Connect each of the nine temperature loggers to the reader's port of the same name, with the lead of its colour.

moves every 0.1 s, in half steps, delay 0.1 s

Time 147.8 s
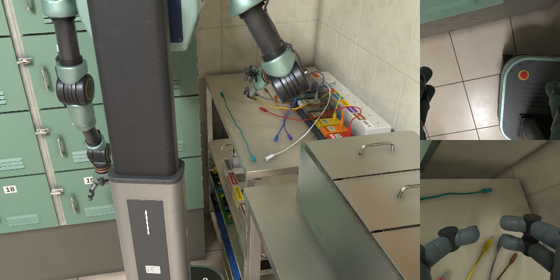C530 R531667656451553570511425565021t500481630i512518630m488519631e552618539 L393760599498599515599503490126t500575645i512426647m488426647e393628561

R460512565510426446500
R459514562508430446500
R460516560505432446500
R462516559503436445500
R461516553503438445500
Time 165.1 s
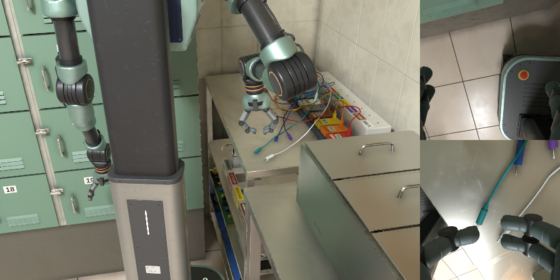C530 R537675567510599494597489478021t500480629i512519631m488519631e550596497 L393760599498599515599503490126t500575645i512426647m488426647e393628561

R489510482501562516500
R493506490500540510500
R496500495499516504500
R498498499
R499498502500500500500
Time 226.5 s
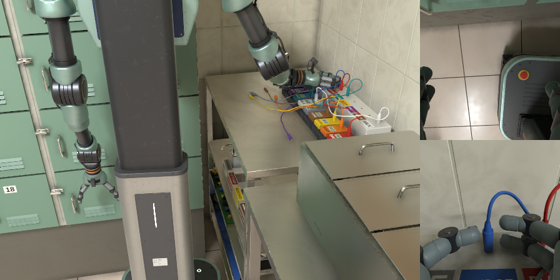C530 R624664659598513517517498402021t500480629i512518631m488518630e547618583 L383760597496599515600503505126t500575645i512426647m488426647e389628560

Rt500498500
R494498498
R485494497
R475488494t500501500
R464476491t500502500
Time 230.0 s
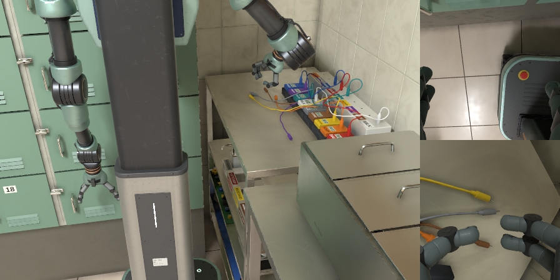C530 R548672676461586534429449548022t500480629i512519631m488519630e564607577 L384760597496599515600504505126t500575645i512426647m488426647e389628560

R468518513499426447500
R468514513495426446500
R473510510491432451500
R476506505488442459500
R482504501490458470500
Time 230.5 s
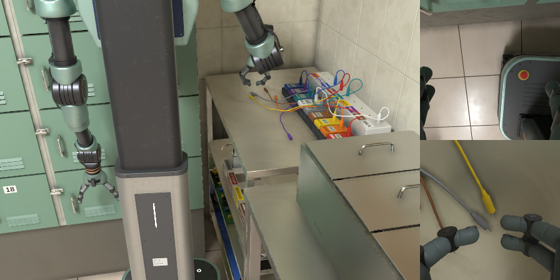C530 R541677679492599510402493484022t500480629i512519631m488519630e541618594 L383760597496599515600503505126t500575645i512426647m488426647e389628560

R491500498495478484500
hold
hold
hold
hold
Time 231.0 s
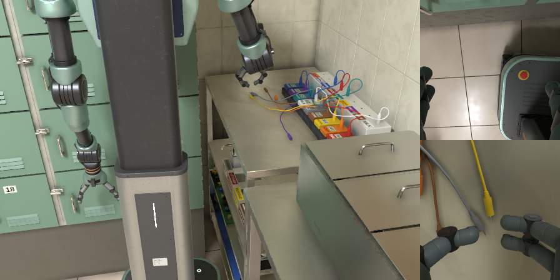C530 R540678679498600507403500474022t500480629i512519631m488519630e537618596 L383760597496599515600503505126t500575645i512426647m488426647e389628560

hold
R500500500
hold
hold
hold
R505532484501486498500
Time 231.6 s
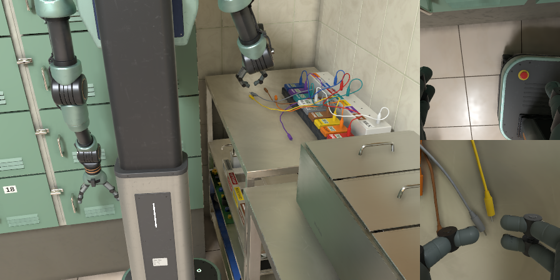C530 R540678679498600507403500474022t500480629i512519631m488519630e537618596 L383760597496599515600503505126t500575645i512426647m488426647e389628560

R510564470501474498500
R507562473500482500500
R503538490500494500500
R498522499
R497512500
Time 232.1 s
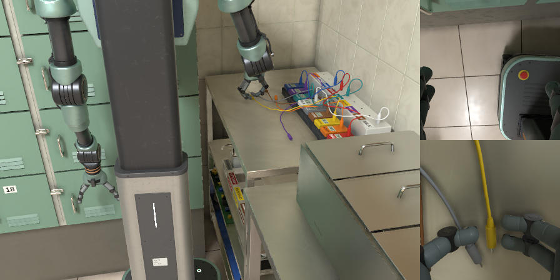C530 R541690675498600506407500463022t500480629i512519631m488519630e536620593 L383760597496599515600503505126t500575645i512426647m488426647e389628560

R498504499
hold
Rt500504500i500496500m500496500
Ri500495500m500495500
Rt500504500i500495500
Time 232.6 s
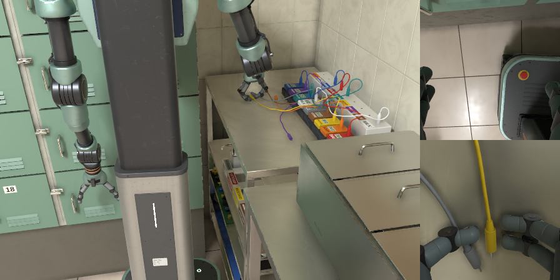C530 R541692675498600506407500463019t500482629i512517631m488517630e536620593 L383760597496599515600503505126t500575645i512426647m488426647e389628560

Rt500503500i500495500m500495500
Rt500503500i500495500m500495500
Rt500503500i500495500m500495500
Rt500504500i500495500m500495500
Rt500499500i500495500m500499500
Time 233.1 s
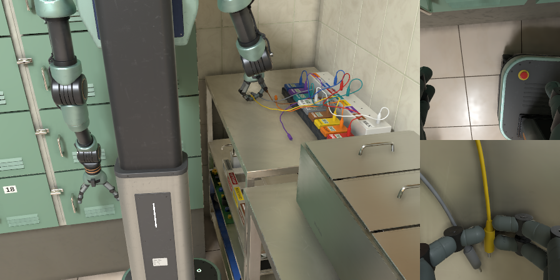C530 R541692675498600506407500463007t500486630i512510631m488511631e536620593 L383760597496599515600503505126t500575645i512426647m488426647e389628560

Rt500501499i500499499m500499499
R500500497t500504497i500497498m500496498
Rt500508495i500495496m500494496
Rt500509495i500494496m500493496
Ri500493496m500492496
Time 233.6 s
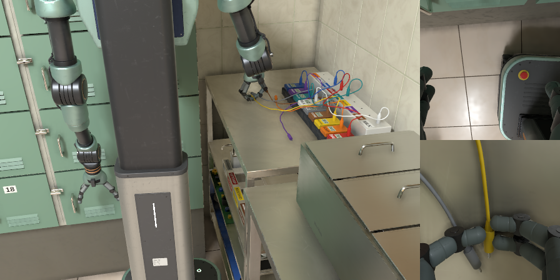C530 R541692675498600506407500463005t500487629i512508630m488509630e536620593 L383760597496599515600503505126t500575645i512426647m488426647e389628560

hold
hold
Rt500509495
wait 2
R500492497
R500484497
R501476496
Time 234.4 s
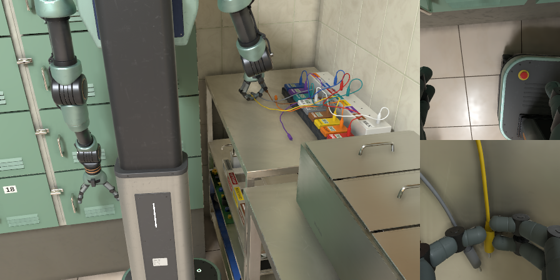C530 R541691675498600507407500463004t500487629i512508630m488509630e536620593 L383760597496599515600503505126t500575645i512426647m488426647e389628560

R503468492501496498500
R511448486500482490500
R520424480499466482500
R530406473496458475500
R539396467496458472500
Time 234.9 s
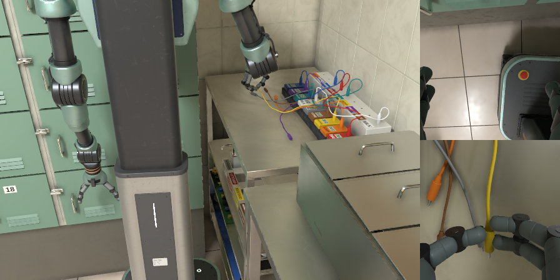C530 R545677672506600507416509447004t500487629i512508630m488509630e539620589 L383760597496599515600503505126t500575645i512426647m488426647e389628560

R554402460493464470500
R569410454488470469500
R579432447482474467500
R588450438479478465500
R593468434479482465500
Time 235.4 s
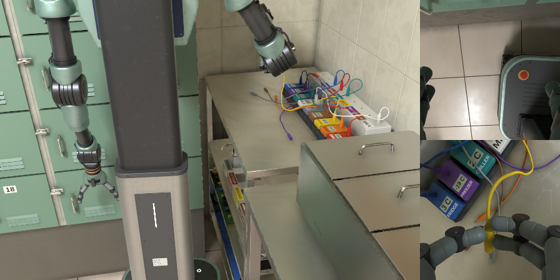C530 R566653658537593501443523421004t500487629i512508630m488509630e556613580 L383760597496599515600503505126t500575645i512426647m488426647e389628560

R596480434476486465500
R599486434475488464500
R599488434472490464500
R598488435472490464500
R599488434471492461500
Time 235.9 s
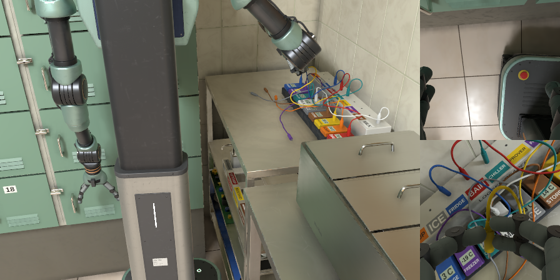C530 R591649642563576487459519411004t500487629i512508630m488509630e567605572 L383760597496599515600503505126t500575645i512426647m488426647e389628560

R596488434471494461500
R597490432471494459500
R597494432472492454500
R594502433474490454500
R578516441479484455500
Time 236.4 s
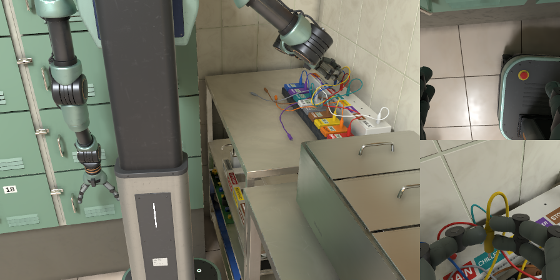C530 R619646624588541477471508405004t500487629i512508630m488509630e573599563 L383760597496599515600503505126t500575645i512426647m488426647e389628560

R560530452482480460500
R537536467487478468500
R517538480491478478500
R504538491496486489500
R500532497
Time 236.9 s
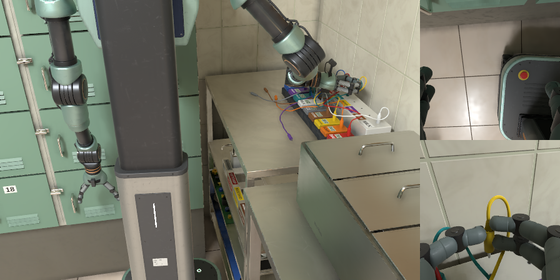C530 R632654615599511490490500401004t500487629i512508630m488509630e566605554 L384760597496599515600503505126t500575645i512426647m488426647e389628560

R497518500
R497506500500500500500
hold
hold
hold
hold
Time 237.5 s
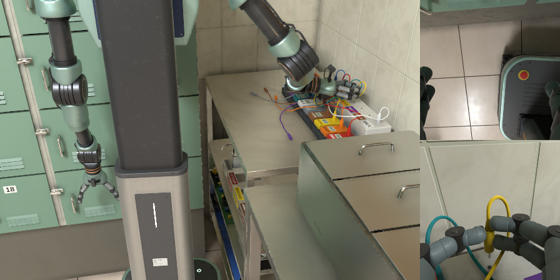C530 R632658615599510491491500400004t500487629i512508630m488509630e562608555 L384760597496599515600503505126t500575645i512426647m488426647e389628560

R497496498
hold
hold
R500496497
hold
hold
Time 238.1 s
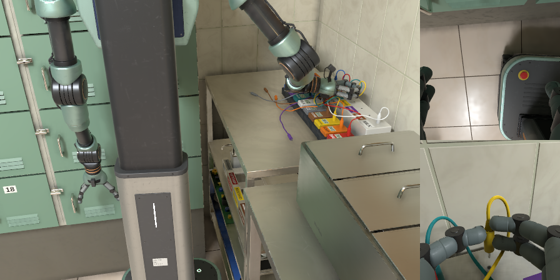C530 R632658615599511491491500400004t500487629i512508630m488509630e562608555 L383760597496599515600503505126t500575645i512426647m488426647e389628560

R492506501496500502500
R486514502495500504500
R492514501
R500508500499500502500
R501508498
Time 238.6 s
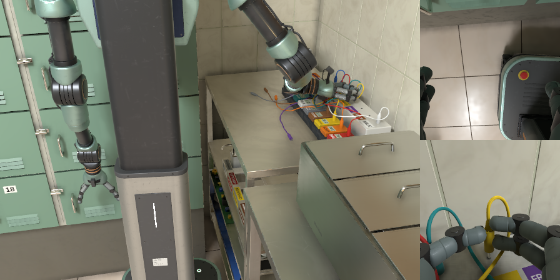C530 R631661616599512490491498400004t500487629i512508630m488509630e561610556 L383760597496599515600503505126t500575645i512426647m488426647e389628560

R500508497
R498510499
R497512498
R497510498
hold
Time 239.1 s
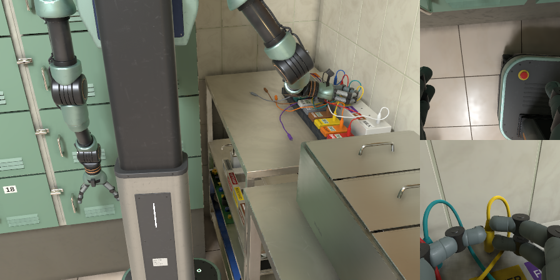C530 R631663616599512490491498400004t500487629i512508630m488509631e559611557 L383760597496599515600503505126t500575645i512426647m488426647e389628560

hold
hold
hold
R497512498t500513492i500489494m500488493
R495520496t500516490i500487493m500486492
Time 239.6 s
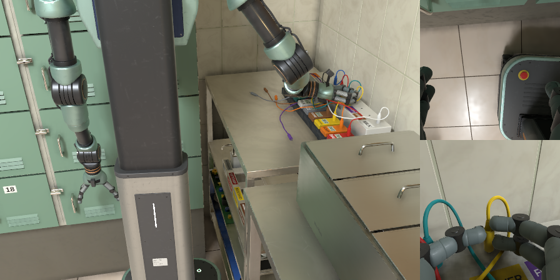C530 R631664616599512490491498400004t500487629i512508630m488509631e558612558 L383760597496599515600503505126t500575645i512426647m488426647e389628560

R494528498
R494530498t500516489
R494528495t500517489i500487492m500485491
R496524495
R499510494
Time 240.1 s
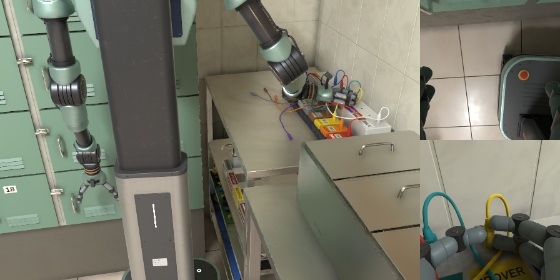C530 R630665616599511491491498400004t500488630i512508631m488510632e557613559 L383760597496599515600503505126t500575645i512426647m488426647e389628560

R501496496
R502492494
hold
R501492496
hold
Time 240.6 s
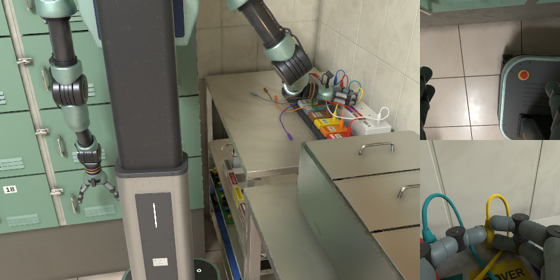C530 R631665616599513491491497400004t500488630i512508631m488509632e558612557 L384760597496599515600503505126t500575645i512426647m488426647e389628560

hold
R500496497t500515489i500488492m500487491
R498500496t500507495i500497496m500495495
Rt500496499i500507499m500505498
Rt500492501i500511500m500509499
Rt500492501i500512501m500510500
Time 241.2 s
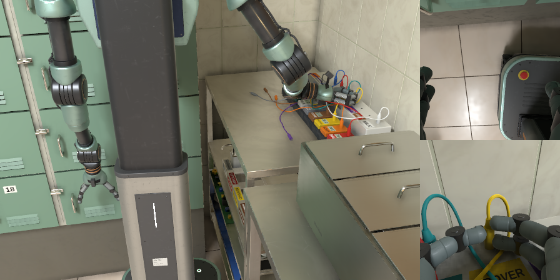C530 R631665616599512490491498400005t500487629i512509630m488510631e558612558 L383760597496599515600503505126t500575645i512426647m488426647e389628560

R500498497t500493501i500507501m500509501
Rt500497499m500507500
hold
Rm500503500
hold
